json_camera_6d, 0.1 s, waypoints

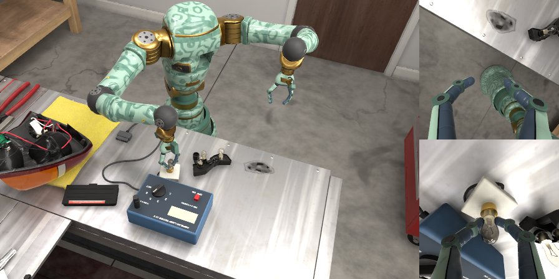R -117 76 1119, 1 79 61, 75 -41 52, 10, tips 0 -11 96, 0 11 97. L 211 -118 1158, -17 80 57, -98 -7 -20, 33, tips 0 22 97, 0 -22 96. Camera 919, 5 -69 -72
{"right": {"position": [-0.117, 0.076, 1.119], "rotation": [-0.658, -0.455, 0.600, 0.753, -0.407, 0.517], "gripper": 0.010, "thumb": [0.000, -0.011, 0.096], "index": [0.000, 0.011, 0.097]}, "left": {"position": [0.211, -0.118, 1.158], "rotation": [0.120, 0.593, -0.797, -0.978, -0.067, -0.197], "gripper": 0.033, "thumb": [0.000, 0.022, 0.097], "index": [0.000, -0.022, 0.096]}}

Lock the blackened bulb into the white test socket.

{"right": {"position": [-0.118, 0.081, 1.124], "rotation": [-0.659, -0.467, 0.589, 0.752, -0.408, 0.518], "gripper": 0.000, "thumb": [0.000, -0.004, 0.094], "index": [0.000, -0.001, 0.092]}, "left": {"position": [0.211, -0.119, 1.158], "rotation": [0.120, 0.593, -0.797, -0.978, -0.067, -0.197], "gripper": 0.034, "thumb": [0.000, 0.023, 0.097], "index": [0.000, -0.023, 0.096]}}
